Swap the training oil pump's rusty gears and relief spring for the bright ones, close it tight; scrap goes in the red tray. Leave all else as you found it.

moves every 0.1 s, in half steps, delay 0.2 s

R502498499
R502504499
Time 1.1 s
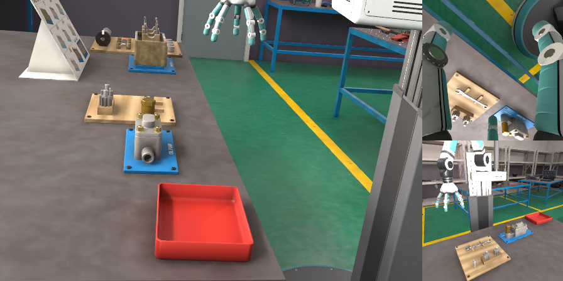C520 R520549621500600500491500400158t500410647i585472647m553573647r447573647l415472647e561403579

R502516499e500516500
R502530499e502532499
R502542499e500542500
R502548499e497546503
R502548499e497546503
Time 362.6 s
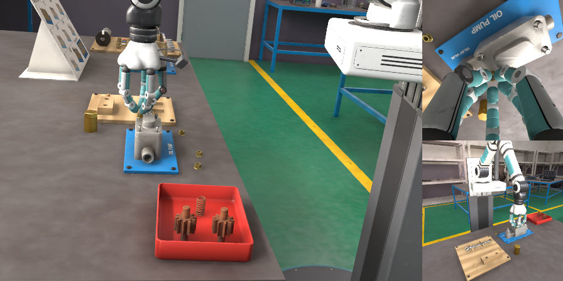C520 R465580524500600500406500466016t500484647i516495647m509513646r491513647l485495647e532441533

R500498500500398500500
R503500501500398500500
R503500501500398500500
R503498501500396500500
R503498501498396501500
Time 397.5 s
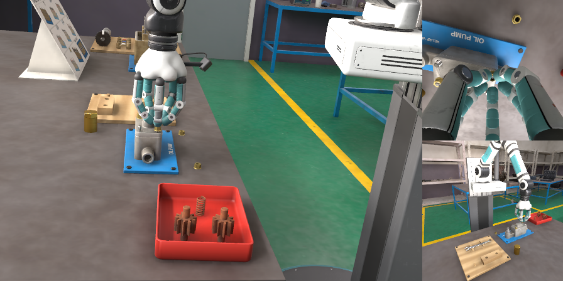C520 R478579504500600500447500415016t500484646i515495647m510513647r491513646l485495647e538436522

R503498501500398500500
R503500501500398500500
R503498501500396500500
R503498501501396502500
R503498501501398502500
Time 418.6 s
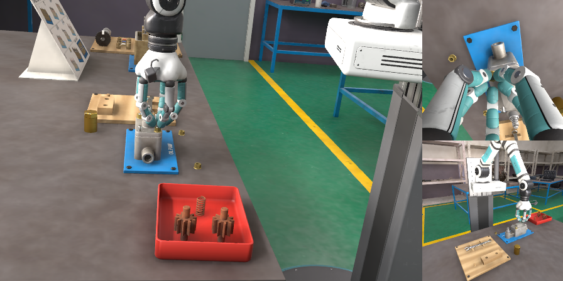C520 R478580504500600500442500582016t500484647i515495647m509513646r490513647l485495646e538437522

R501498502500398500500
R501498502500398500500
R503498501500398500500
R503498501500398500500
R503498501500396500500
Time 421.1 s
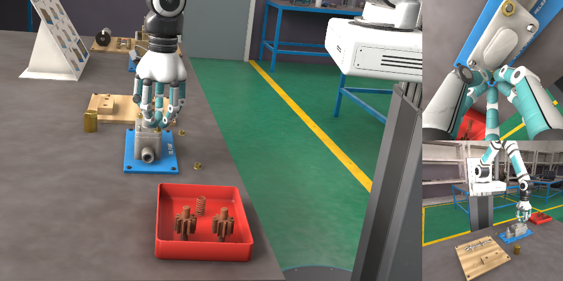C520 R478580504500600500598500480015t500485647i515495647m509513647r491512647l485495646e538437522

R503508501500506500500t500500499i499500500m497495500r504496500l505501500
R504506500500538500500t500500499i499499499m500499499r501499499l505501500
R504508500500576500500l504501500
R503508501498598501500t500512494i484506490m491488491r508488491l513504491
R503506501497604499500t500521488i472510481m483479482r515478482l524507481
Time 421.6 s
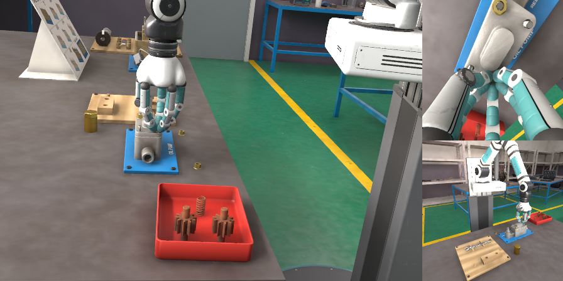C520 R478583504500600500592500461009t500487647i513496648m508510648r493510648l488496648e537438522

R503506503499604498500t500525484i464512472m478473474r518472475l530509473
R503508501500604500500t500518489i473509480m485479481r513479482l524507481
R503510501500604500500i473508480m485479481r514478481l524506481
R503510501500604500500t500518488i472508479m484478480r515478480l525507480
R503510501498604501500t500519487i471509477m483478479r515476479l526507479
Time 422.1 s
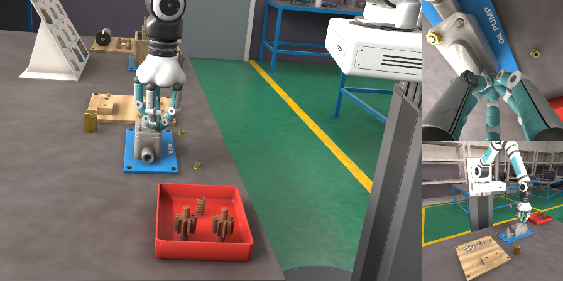C520 R478582504500600500521500402000t500493645i509498646m505506645r496507645l491498645e537438522

R503510501498604501500t500520486i470509476m482478478r515475478l527507478
R503510501499604498500t500499500i497500498m498500499r499498499l502499499
R503510501499604498500t500508494i485504490m491490491r507488491l514503491
R503510503498604501500t500516489i474508481m484481482r513479482l524506482
R503510503498604501500t500519487i471510477m482478479r515476479l527507479
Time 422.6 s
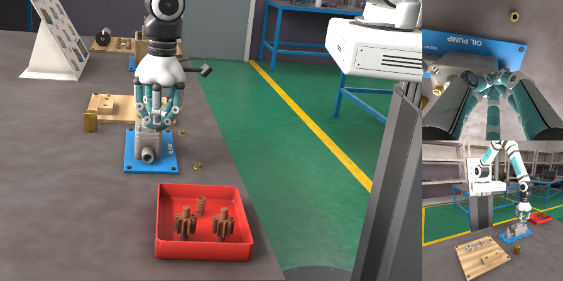C520 R478582504500600500432500427001t500492645i510497647m507506646r496508646l490498646e537439522

R503510503500604500500i471510477m482479479r515477479l527507479
R503510503500606500500t500519487i470511476m481478478r515476478l527507478
R503510503500606500500t500520486i469511475m481478477r515476477l528507477
R503512501500604500500
R503512501498604501500
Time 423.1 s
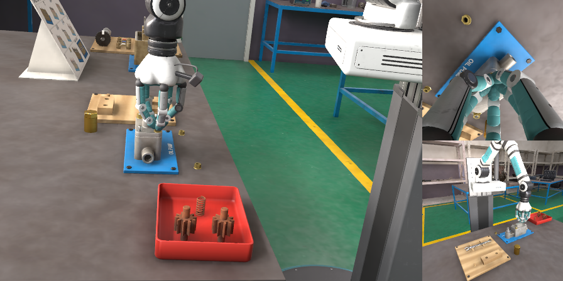C520 R478582504500600500400500505000t500492645i509496646m507505645r497507645l491499645e537438522

R503510501498604501500
R504510500500604500500
R504512500499606498500
R503512501499606498500
R503512501500604500500
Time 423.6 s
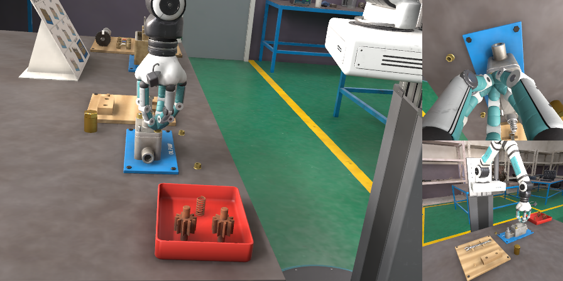C520 R478582504500600500456500590000t500493645i509495646m507505645r497508645l491499645e537438522

R503512501500604500500
R502510499500606500500
R502510499500606500500
R502512499500604500500
R503512501499592498500
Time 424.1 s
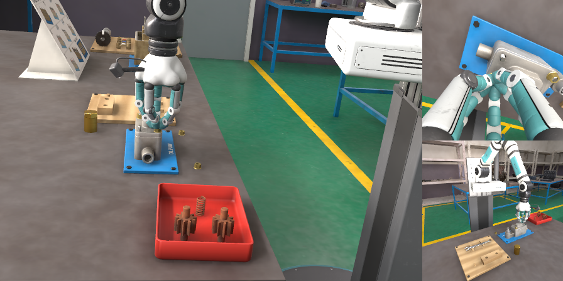C520 R478582504500600500550500587001t500493645i509495646m508505645r498508645l491500645e537438522

R503512501499554498500
Rl529505477
hold
hold
R501496502t500519487i471512476m480479478r514476478l528504478
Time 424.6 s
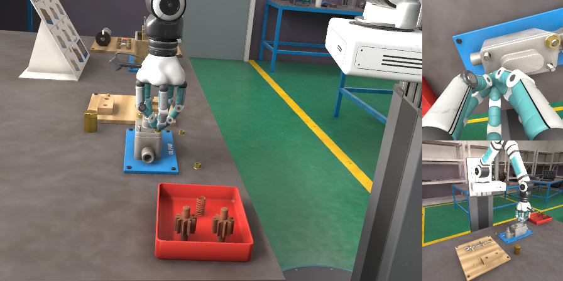C520 R478582504500600500586500551001t500493645i509495646m508505645r498509645l491501645e537438522

R501480502500494500500t500510492i481508485m486487486r508484487l518502487
R501450502498458501500t500497499i498502496m497501497r497498498l501498497
R503432503498424501500t500488502i508499500m503510502r491507502l491495502
R503452503500442500500m504510502
R503484503m503508502
hold
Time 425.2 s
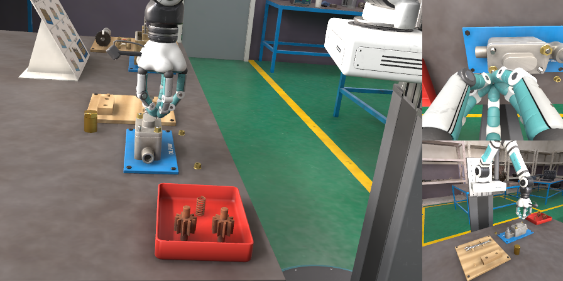C520 R478573504500600500567501574006t500489645i512495646m508507645r495510645l489497645e542433524

R501500502500500500500l498499500
R503500507500494500500t500499500i502499500m501501500r499501500l498499500
R511504532500462500500t500498500i503499500m502502500r498502500l497499500
R516508560500430500500
R517510573498416501500t500498500r499502500
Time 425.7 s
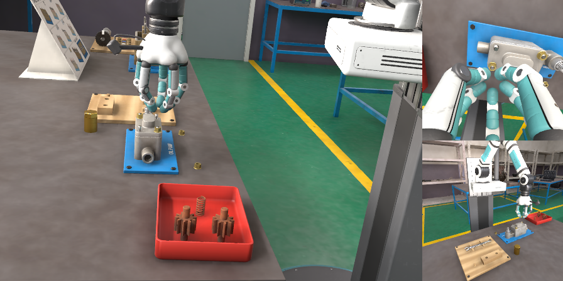C520 R478572504500600500558500581021t500481647i518494647m511515647r489515647l482495647e543432524

R517510573498414501500
R518510570500414500500
R518512570503414501500
R518512570501414502500
R518512570500414500500
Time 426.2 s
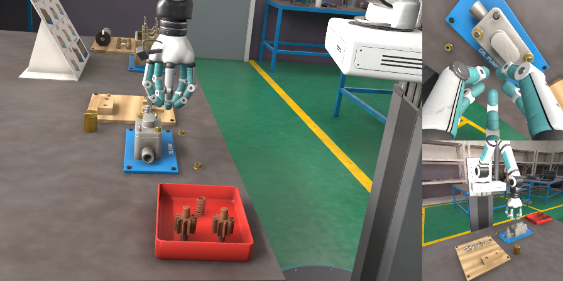C520 R482574520500600499496501600026t500479647i520493647m513517647r488517646l480494647e543430532

R518510570500414500500
R518516570502414499500
R517524567503414501500
R516532560500412500500
R513546547500412500500
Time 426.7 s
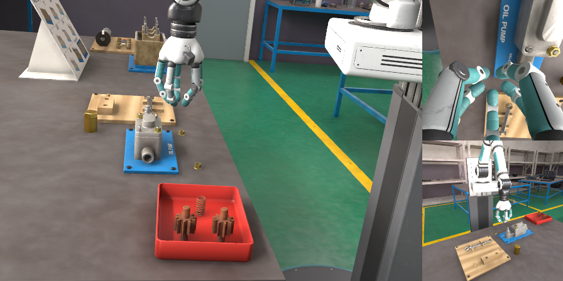C520 R487578541500600500420500560026t500479647i520493647m513517647r488517647l480494647e542430541

R508556531501418502500
R504538516501448502500
hold
R503498501502496499500
hold
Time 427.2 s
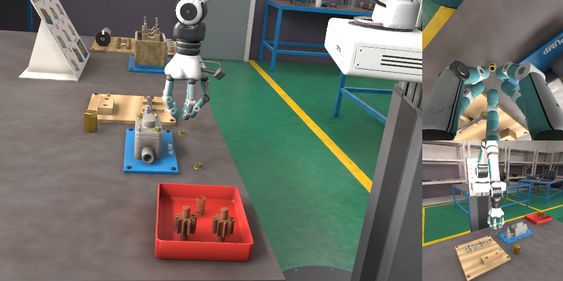C520 R489590552500600499400500493026t500479647i520493647m513517647r488517647l480494647e536437548

hold
R503518501
R503538503
R503544503
R501538502
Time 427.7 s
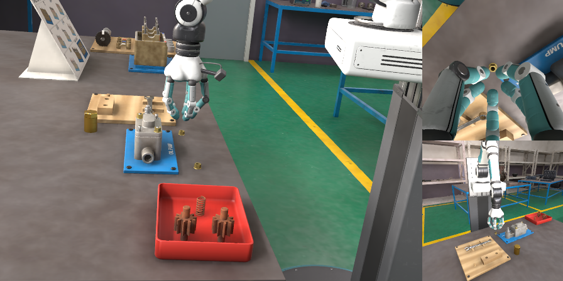C520 R489592552500600500400500491026t500479647i520493647m513517647r488517647l480494647e535438547

R503530501
R503522501
R501512502
hold
hold
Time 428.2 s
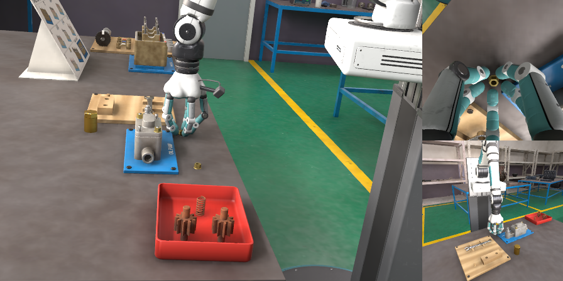C520 R490602552500600500400500491026t500479647i520493647m513517646r488517647l480494647e529445548

Rt500503500i497501500m498498500r502498500l503501500
Rt500505500i496501500m497497500r503496500l504501500
Rl504501500
Rt500505500i496501500m497497500r503496500l504501500
Rt500504500i496501500m497497500r503496500l504501500
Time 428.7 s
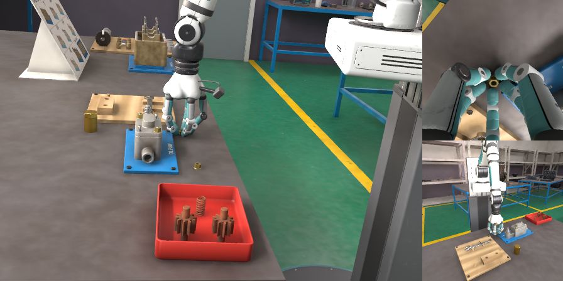C520 R489602552500600500400500491020t500482646i518494646m511514646r489515646l483494646e529445548

Rt500504500i496501500m497497500l504501500
Rt500504500i496502500m497496500r503496500l504501500
Rt500499500i501500500m501500500r499500500l504502500
Rt500499500i501500500m501501500l503501500
Rt500504498i495502497m497496497r503496497l504502497
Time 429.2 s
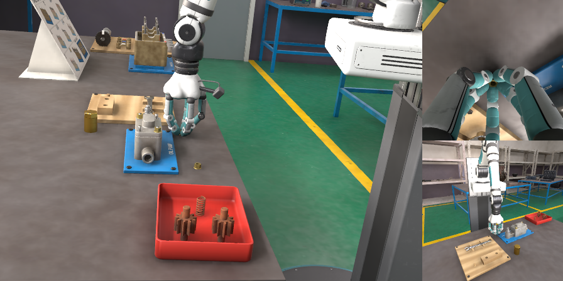C520 R489602552500600500400500491011t500487647i514495647m508511647r492511647l487496647e529445548

Rt500507496i491503495m494492495r506493495l507502495
Rt500507497
R503496501i492503496m495493496l507502496
R504484500t500505498r504494497
R503466501m496493496
R503450501i492502496
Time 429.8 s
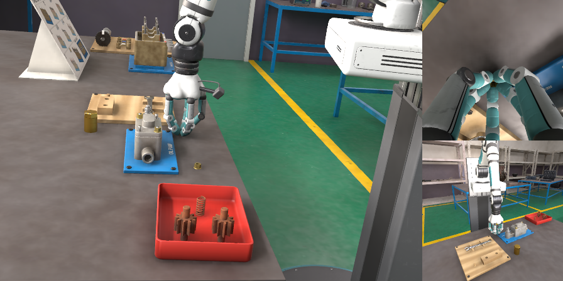C520 R489602552500600500400500491009t500488646i513496646m508511646r493510646l489496646e529445548

R503456501
R503478501
hold
hold
hold
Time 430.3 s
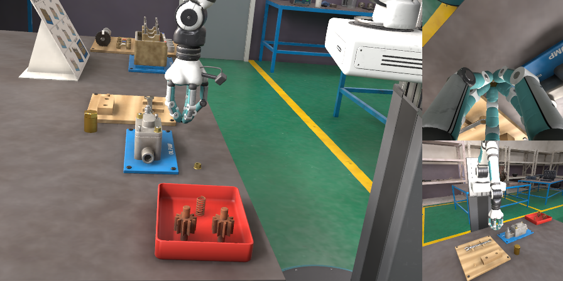C520 R490593552500600500400500491010t500488646i513496646m508511646r492510646l489496646e534439548

hold
R498474496498462501500
R494448492498422501500m497492496r505494496l506503497
R495440487500406500500
R492444480500402500500
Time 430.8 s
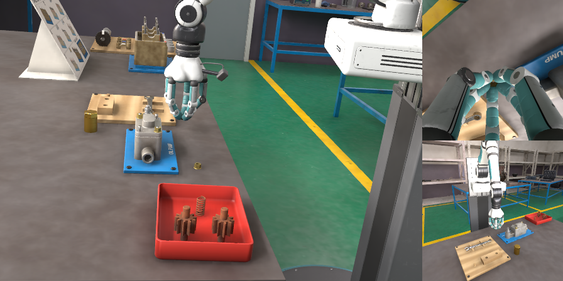C520 R489589552500600500404500472010t500488647i513496646m508511646r492510646l489496646e535437547

R485452469500402500500
R480460461500402500500
R475474454500400500500
R472486449500400500500
R472496447500402500500
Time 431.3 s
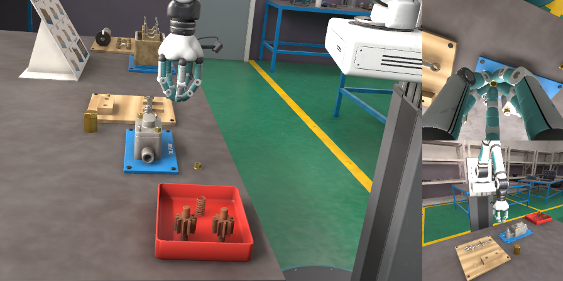C520 R485576543500600500465500406010t500488647i513495646m508511646r493510646l489496646e543430543

R472500447500402500500
R472504449498402501500
R477512453498408501500
R485520469498434501500
R494524485499464503500
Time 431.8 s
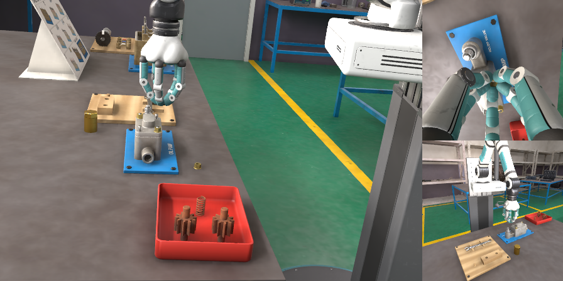C520 R476577529500600500554500416010t500488647i513495646m508511646r493510646l489496646e540433536

R498522496
R503518501500498500500
R501510502500500500500
hold
Rt500506497i492503496r503493496l505502497
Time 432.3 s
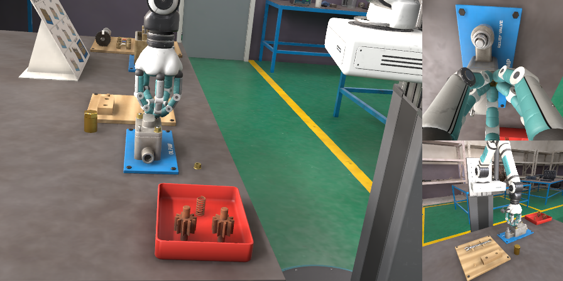C520 R475582525500600500573500431009t500487647i513495646m508511646r493510646l489496646e535438533

hold
Rt500505497i494502497m497495497r502495497l504502497
Rt500502499i498501499m499498499r501498499l501501499
Rt500499500i501500500m500501500r500501500l499500500
Rr499501500
Rt500499500m501501500r499501500l499500500
Rt500499500i501500500r499501500l499500500
Rt500498500i502499500m502502500r498502501l498499500
Rr497503501
Rm500501500
Ri500500499
R503496501i498501500m499499500r497502501l498500501
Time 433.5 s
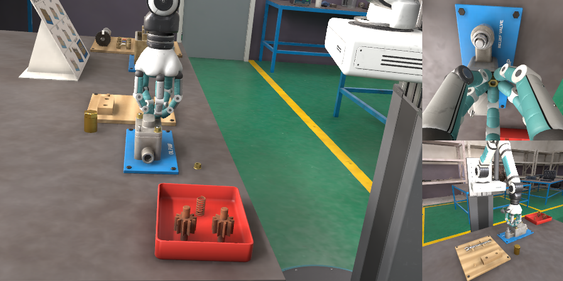C520 R475583525500600500573500431015t500484647i517494647m510513646r493512646l487495646e535438533

R503484501
R503474501r497501500l499500500
R503480503r499500500
hold
R501498502r501499500l499500500
Ri501500500m500501500
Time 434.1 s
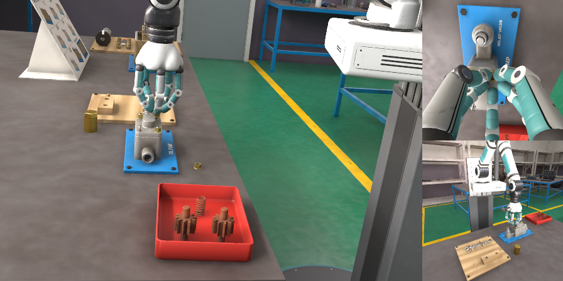C520 R475579525500600500573500431017t500484647i515495647m509513646r490514646l485495646e537436533

Rt500503500i498501500m499499500l501501501
R503508501t500506499i495502499m497496500r503497500l504501500
R503516501t500506500i495502500r503496500
R501512502500502500500t500506500i495502500m497496500r503496500l505502500
R501504502500512500500t500499500i499500500m497495500r503496500l505502500
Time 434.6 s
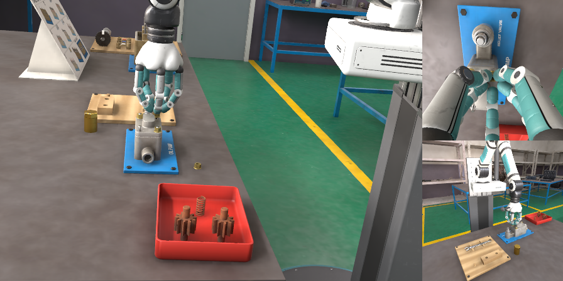C520 R475580525500600500573500431014t500486647i514495647m509512647r491513647l486495647e537436533

R503504501500546500500t500499499i500499499m500499499r503495499
R503504501500582500500r504495499l508502501
R503504501500600500500t500507497i492503496m495494495r504494495l507502495
R503504501498604501500t500509497i489504495m492492495r504493495l509503493
R503504503498606501500m492491495r502494495l510503491
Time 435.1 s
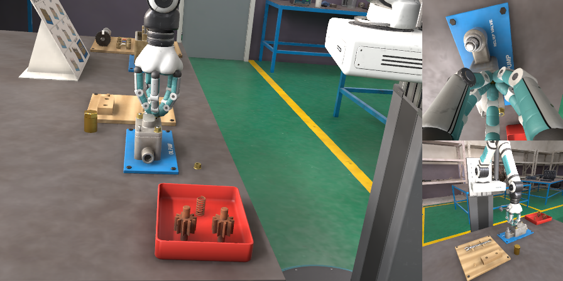C520 R475581525500600500546500411008t500487647i513496647m508510647r494509648l489497649e536437533

R503504503500606500500r504494495l510502493
R503504501499604498500r504494496
R503504501499604498500l509502495
R503506501500606500500
R503506501500604500500
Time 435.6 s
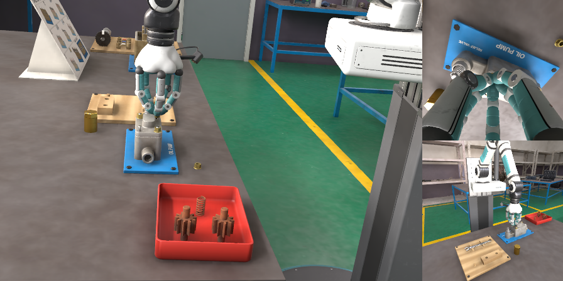C520 R475581526500600500453500412003t500491646i511497647m507508647r495508645l489497647e536437533

R503506501498604501500
R503506501498606501500
R503506501500606500500
R503506501500604500500
R503506501500604500500
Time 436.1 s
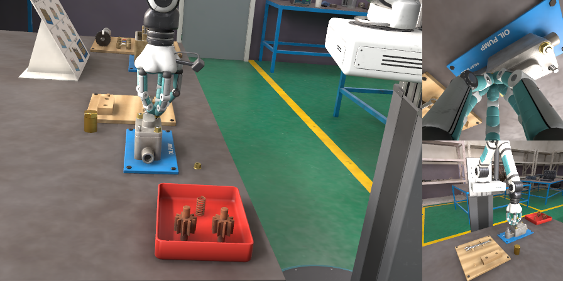C520 R475581526500600500401500490003t500492646i510497647m507508647r495508646l489497647e536437533

R503506501500604500500
R503506501500604500500
R503506501499606503500
R503506501499606503500
R503506501500604500500
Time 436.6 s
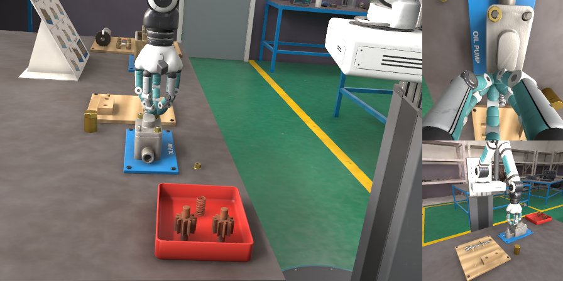C520 R475581526501600500435500576003t500492646i510497647m507508647r495508646l489497647e535437533

R502506499500604500500
R502506499500604500500
R503506501500606500500
R503506501500606500500
R502506499500604500500t500499501i500499500m499499499r499500501l502499499
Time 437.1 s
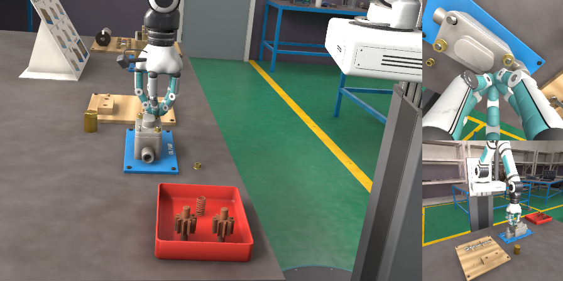C520 R475581526500600500527500596003t500492646i510497647m507508647r495508646l489498647e536437533

R502504499500604500500t500503501r501497501
R503504501500578500500
R503506501500536500500t500504500r503495502l502500499
Rt500503498i495501498m496496497r504492500l505501497
Rt500508495i488503494m491490493r506490493l513503493
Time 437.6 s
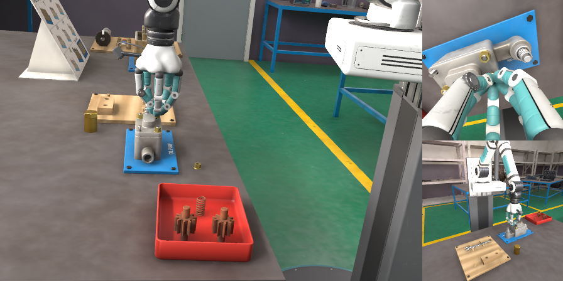C520 R475581525500600500592500538004t500493647i512497647m508510648r495509647l488497648e536437533

Rt500509495i487503493m490489493r505490491l514503493
R499502503t500507496i489503494m491491494r503493492l512503494
R501490502t500499498i496500497m496497497r500499496l505500497
R502486504501474502500t500492499i502498499m501502498r496505499l498498498
R503488503499432503500t500491500i504498500m502504499r495506500l496497499
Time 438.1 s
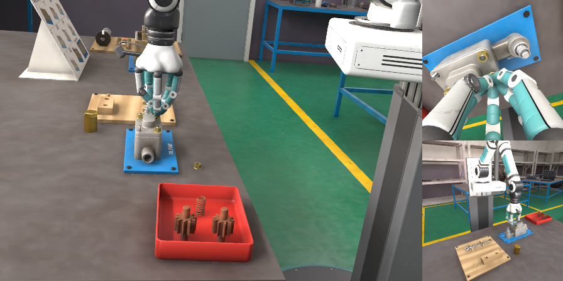C520 R475581525501600500594500535001t500494647i511498647m507509648r496507647l489498647e536437533

R503494501498406501500
R503498501500398500500
R501500502500396500500l499500500
R502498504500396500500
R502498504500398500500
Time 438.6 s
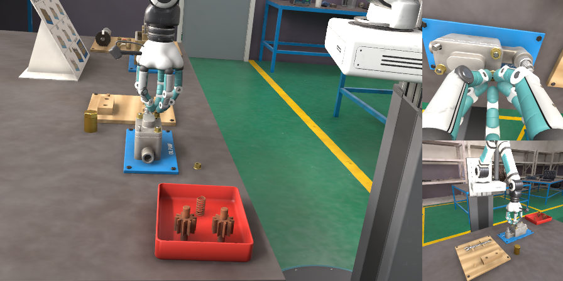C520 R475579526500600500556500583014t500485647i515495647m509512647r491512646l485495646e537436533

R503498501500398500500
R503500501500398500500
R501500502500396500500
R501498502500396500500
R501498502498398501500
